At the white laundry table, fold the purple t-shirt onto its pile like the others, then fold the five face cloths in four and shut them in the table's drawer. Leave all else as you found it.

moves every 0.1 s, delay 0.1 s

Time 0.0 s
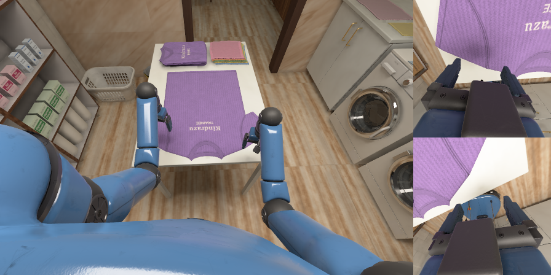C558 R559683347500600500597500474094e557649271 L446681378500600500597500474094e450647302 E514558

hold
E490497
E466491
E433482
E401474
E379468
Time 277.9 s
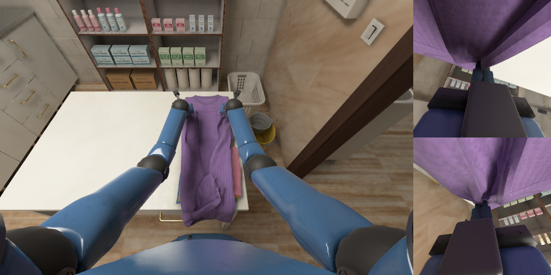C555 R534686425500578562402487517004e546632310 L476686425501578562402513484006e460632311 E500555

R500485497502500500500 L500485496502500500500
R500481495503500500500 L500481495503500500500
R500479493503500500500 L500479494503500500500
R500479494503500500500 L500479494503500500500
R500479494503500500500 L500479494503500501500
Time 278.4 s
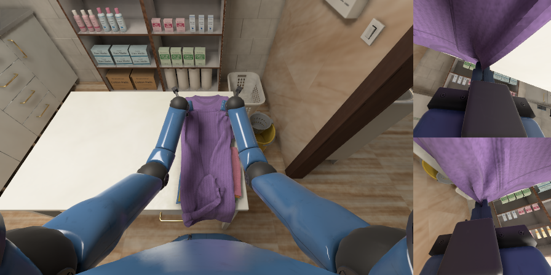C555 R534676422500575566402486517004e546636305 L476676423501575566402514485006e459636306 E500555

R500478492504500500500 L500478493504500501500
R500477489504500500500 L500477490504500500500
R500473486505500500500 L500474486505500500500
R500471483506500500500 L500471484506500500500
R500470481507500500500 L500469482507500500500
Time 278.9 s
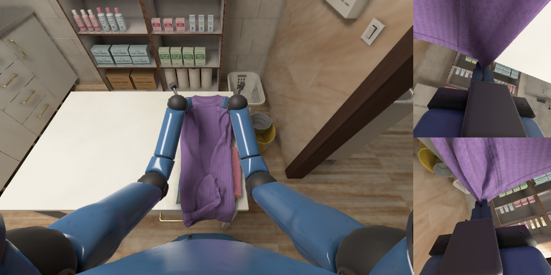C555 R534662416500569572402485515004e547642297 L476662416501569572402515486006e459642298 E500555

R500469481507500500500 L500469480507500500500
R500470481506500500500 L500470480506500500500
R500472481506500500500 L500472482506500500500
R500475483505500500500 L500475484505500500500
R500479486505500500500 L500479486504500500500
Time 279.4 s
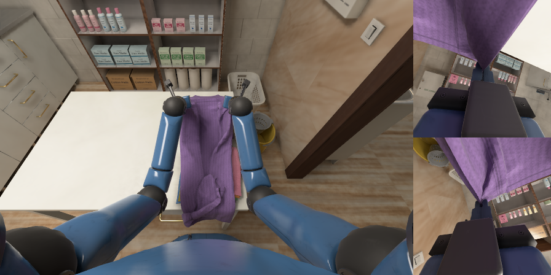C555 R533646405500560580402483513004e547647288 L476646406501560580402517488006e458647290 E500555

R500485490 L500485490503500500500
R500491494502501500500 L500491493503500500500
R500495498 L500496497
hold
L500499500
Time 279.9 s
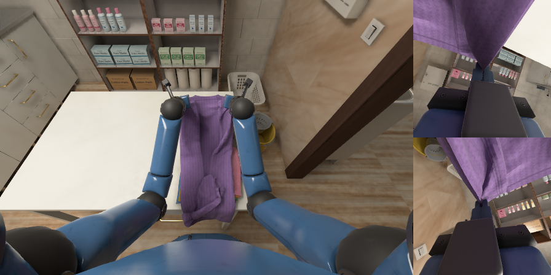C555 R533642402501557582402483513004e547648286 L475642403501557582402517489006e458648287 E500555

hold
hold
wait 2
L500500500 B493500500
B479500500
B464500500
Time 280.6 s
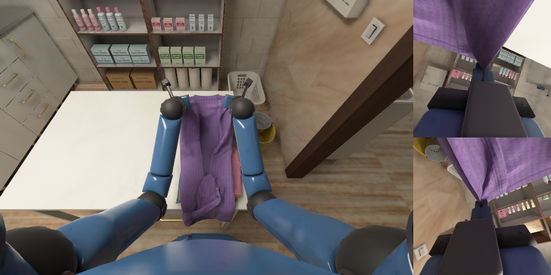C556 R533643401501558582402483514004e547648284 L475643402501558582402517489006e458648285 E500555

B453500501
B445500501
R500496495 B441500501
B442500500
B448500500
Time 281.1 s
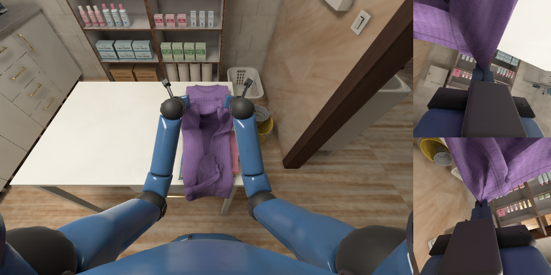C555 R533641403501557582402482513004e547648287 L475641403501557582402518489006e458648288 E500555

B457500500
B469500501
B483500500
hold
hold
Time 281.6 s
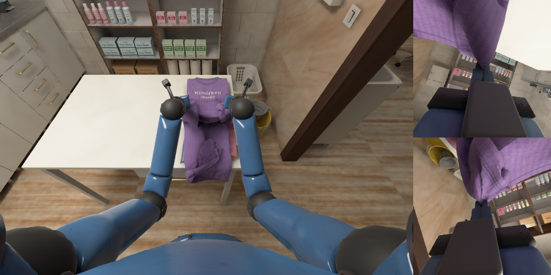C555 R533641403501557582402482513004e547648288 L475641403501557583402518489006e458648289 E500555

hold
hold
hold
hold
hold
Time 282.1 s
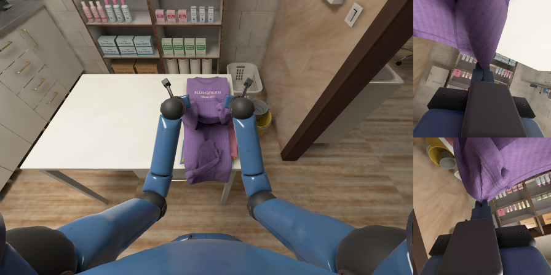C555 R533642402501557582402482513004e547648287 L475642403501557582402517489006e458648288 E500555

hold
hold
hold
R500500496 L500500496
R500500490499500500500 L500500490499501500500
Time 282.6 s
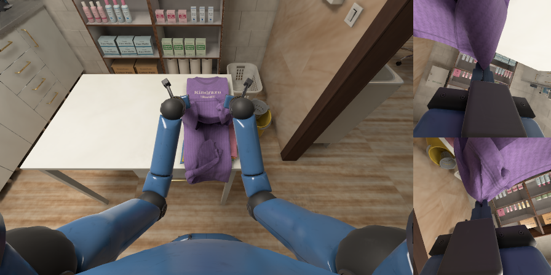C555 R533642401501557582402482513004e547649285 L475642402501557582402517489006e458648287 E500555

R500501484 L500501484498501500500
R500503479498500499500 L500503479498500500500
R501505475498500499500 L501504475498500500500
R501506471497500500500 L501505471497500500500
R501506467497500500500 L501506467497500500500
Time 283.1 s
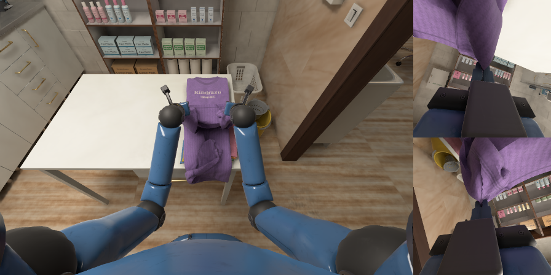C555 R534644390501560580402484514004e548652277 L476644390501560580402517489006e456652279 E500555

R501506465497500500500 L500507466497500500500
R500507465496500500500 L500507466497500500500
R500508467496500500500 L501508466496500500500
R501509469496500500500 L501509469496500500500
R500509471496500500500 L500509471496500501500
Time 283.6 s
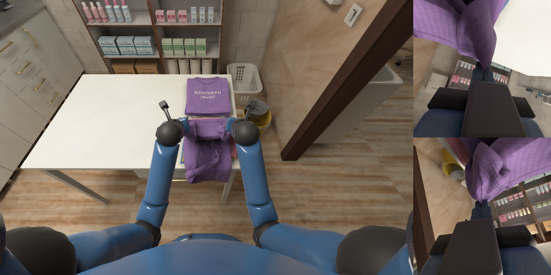C555 R534648371501565576402484515004e551656264 L476648372501565576402516488006e454656265 E500555

R500510473495500500500 L500510473495500501500
R500512475495500500500 L500511475495500500500
R500514475494500500500 L500514476494500500500
R500516475493500500500 L500516475493500500500
R500518475492500500500 L500518475492500500500
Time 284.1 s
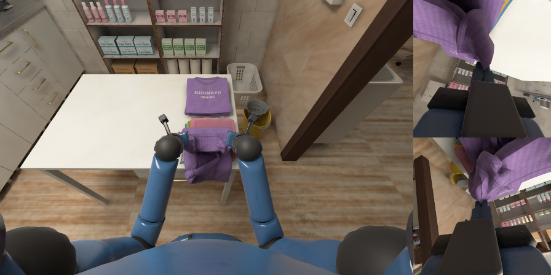C555 R533655357501573568402486517004e553658254 L475655358501573569402514486006e451658256 E500555

R500519475492500500500 L500520475491500500500
R500520476491500500500 L500520476491500500500
R500521477491500500500 L500520477491500500500
R500520479491500500500 L500520478491500500500
R500520479491500500500 L500520480491500500500
